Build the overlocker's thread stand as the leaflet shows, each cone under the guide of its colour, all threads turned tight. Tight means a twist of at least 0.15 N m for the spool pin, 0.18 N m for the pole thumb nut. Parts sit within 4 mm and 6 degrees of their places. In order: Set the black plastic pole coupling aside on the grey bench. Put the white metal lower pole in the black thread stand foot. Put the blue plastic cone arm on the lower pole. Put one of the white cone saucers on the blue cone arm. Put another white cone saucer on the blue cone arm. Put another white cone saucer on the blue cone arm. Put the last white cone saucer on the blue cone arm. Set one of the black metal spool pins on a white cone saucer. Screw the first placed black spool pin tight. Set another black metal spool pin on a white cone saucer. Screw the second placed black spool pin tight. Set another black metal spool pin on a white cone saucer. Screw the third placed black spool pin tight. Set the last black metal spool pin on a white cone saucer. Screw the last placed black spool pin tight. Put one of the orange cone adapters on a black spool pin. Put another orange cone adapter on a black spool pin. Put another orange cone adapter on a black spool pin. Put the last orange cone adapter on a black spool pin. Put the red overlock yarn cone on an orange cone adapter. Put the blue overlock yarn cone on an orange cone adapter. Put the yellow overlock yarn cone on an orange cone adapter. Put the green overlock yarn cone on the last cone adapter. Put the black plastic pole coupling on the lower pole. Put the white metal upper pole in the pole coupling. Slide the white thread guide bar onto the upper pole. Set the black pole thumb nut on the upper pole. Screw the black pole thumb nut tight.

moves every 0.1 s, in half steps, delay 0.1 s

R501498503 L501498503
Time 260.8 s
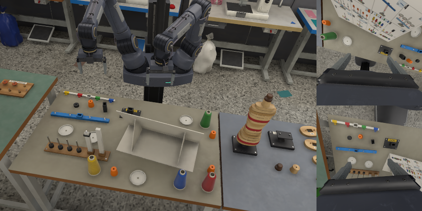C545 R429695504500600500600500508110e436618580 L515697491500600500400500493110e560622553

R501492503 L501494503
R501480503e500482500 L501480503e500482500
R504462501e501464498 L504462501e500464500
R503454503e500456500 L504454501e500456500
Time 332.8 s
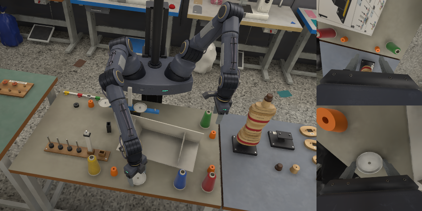C545 R493774401511599492562500579079e458675467 L587718456500600500497500600060e589613520

hold
hold
R499482502500500500492
R499464502
R499436502
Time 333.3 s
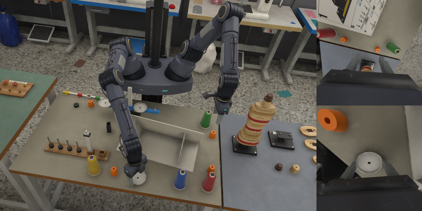C545 R493771401511599492562500579079e458674467 L587718456500600500497500600060e589613520

R499414502
R500396500
R499392502
R499392504
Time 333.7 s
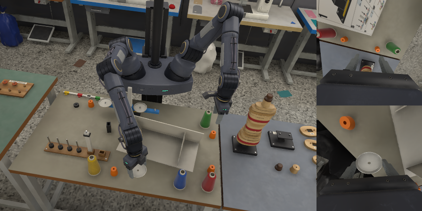C545 R493753401511599491562500579079e457662470 L587718456500600500497500600060e589613520

R499392502e493452519
R499394502e493460517
R499394502
R500392506
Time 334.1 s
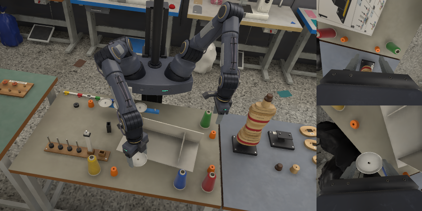C545 R493729401511599492562500579079e455651474 L587718456500600500497500600060e589613520

R502396516
R505400535500498500500
R508414555500494500500
R512436578500488500500
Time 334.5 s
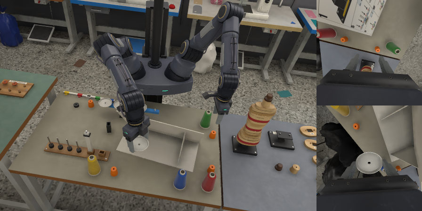C545 R494707406511599492561500579079e454639480 L587718456500600500497500600060e589613520

R516456595500484500500
R519478603500482500500
R520490605502484501500
R518496604502486501500
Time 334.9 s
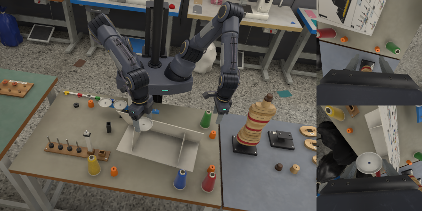C545 R498699426512599492551501586079e448625492 L587718456500600500497500600060e589613520

R518496604500484500500
R519496607501484498500
R519496609503484499500
R518496604502484501500
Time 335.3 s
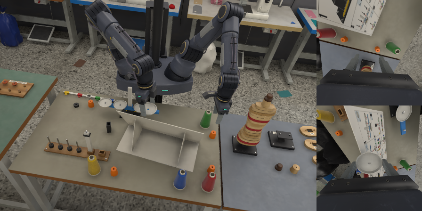C545 R502699449513599494541500591079e444615505 L587718456500600500497500600060e589613520

R519496607500484500500
R518496604500486500500
R518496606502486501500e485484542
R519498607502484501500
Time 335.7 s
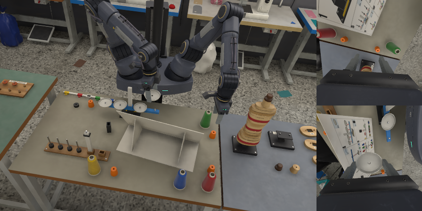C545 R506698472513599495530501595079e441609516 L587718456500600500497500600060e589613519

R516506604501484498500
R517524602501482498500
R517544591500482500500
R512566567502490501500
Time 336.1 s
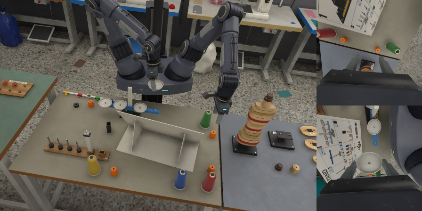C545 R510702495514599497517501598079e439607525 L587718456500600500497500600060e589613519

R508586549
R504600527
R500602511
R499604504
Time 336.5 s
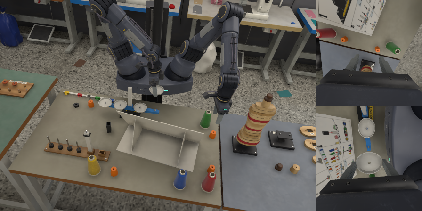C545 R512722503513599499514499599079e447608516 L587718456500600500497500600060e589613519

R499602502498500499500
R499598502
R499592502
R499566502
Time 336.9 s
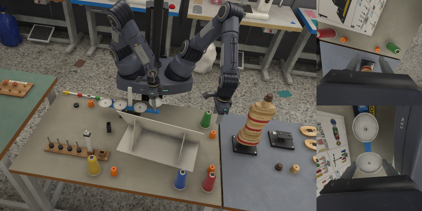C545 R512744503514599499514500599079e467615504 L587718456500600500497500600060e589613519

R497540501
R497516501
hold
hold
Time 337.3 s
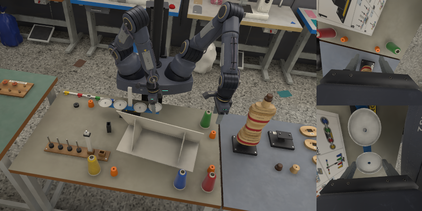C545 R512752503514599498514500599079e483619504 L587718456500600500497500600060e589613520

R500500500
R500504500
R501506498
R500506500
R499506502
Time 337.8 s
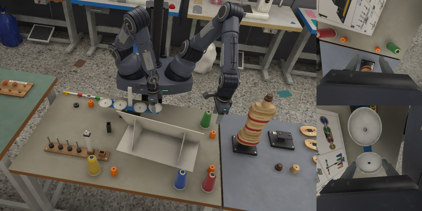C545 R512753503514599498515500599079e484619504 L587718456500600500497500600060e589613519

R499508502
R499508502
R497510501
R497512501
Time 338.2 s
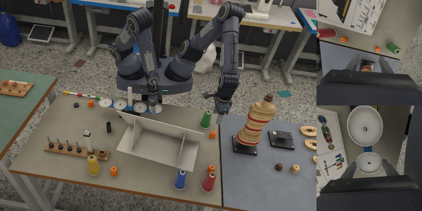C545 R512755503514599498515500599079e488620505 L587718456500600500497500600060e589613519

R499510502
R499508502
hold
hold
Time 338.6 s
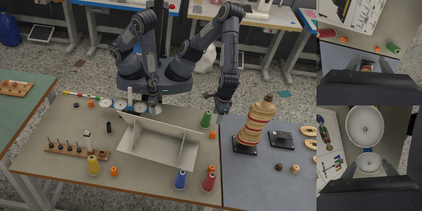C545 R512757503514599498515500599079e493622506 L587718456500600500497500600060e589613519

R499500504500500500517
hold
hold
hold
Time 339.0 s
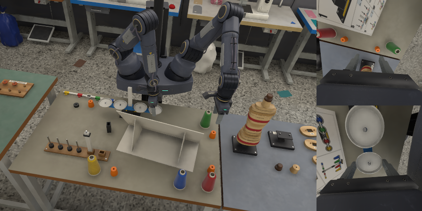C545 R512757503514599498515500599079e494622506 L587718456500600500497500600060e589613519

hold
hold
R497498501
R497490501
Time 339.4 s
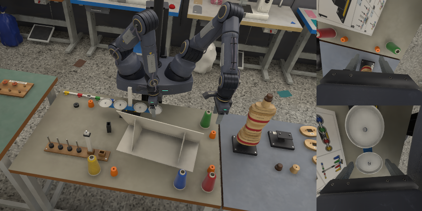C545 R512757503513599498515500599096e494622506 L587718456500600500497500600060e589613519

R499476502
R499450502
R497424501
R498406499
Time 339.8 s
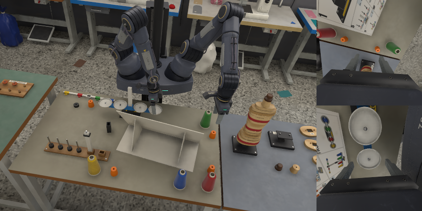C545 R513750503513599498515500599096e482619503 L587718456500600500497500600060e589613519

R497398501
R493398495
R489402485500498500464
R479412468
